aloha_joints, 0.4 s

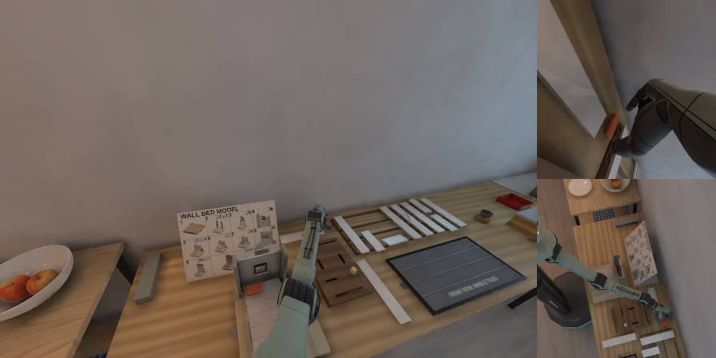R joints 50 42 54 -10 -40 -46, 568 -671 50, -19 -68 -71, 96 -27 0, 47, tips 19 11 149, 20 101 150, 8 53 89, -14 48 79. Torso joints 595. Base. Head -30 33. Camera 107 -44 796, 73 -41 -55, -50 -87 0
[0.880, 0.727, 0.936, -0.182, -0.702, -0.809, 0.41, 0.019, 0.011, 0.149, 0.020, 0.101, 0.150, 0.008, 0.053, 0.089, -0.014, 0.048, 0.079, 0.595, 0.000, 0.000, 0.000, -0.518, 0.578]

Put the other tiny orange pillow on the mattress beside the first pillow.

[0.899, 0.780, 0.747, -0.180, -0.571, -0.816, 0.41, 0.019, 0.011, 0.149, 0.020, 0.101, 0.150, 0.008, 0.053, 0.089, -0.014, 0.048, 0.079, 0.595, 0.000, 0.000, 0.000, -0.518, 0.578]
